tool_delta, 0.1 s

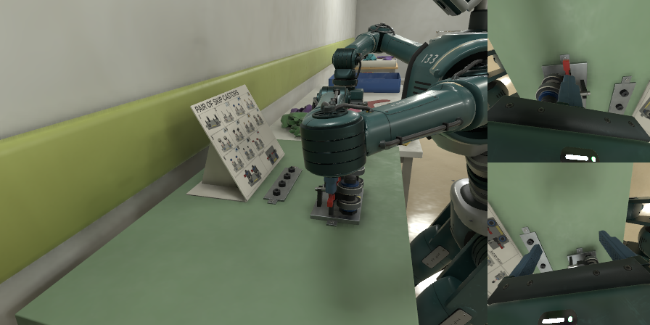R 295 289 1093, 0 100 0, 94 0 -34, 110. L 193 353 788, 2 100 2, -78 0 62, 0. Base. Camera 1290, -1 34 94, 100 4 0

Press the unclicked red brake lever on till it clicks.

R500500500 L499501503500503503500 B500500500
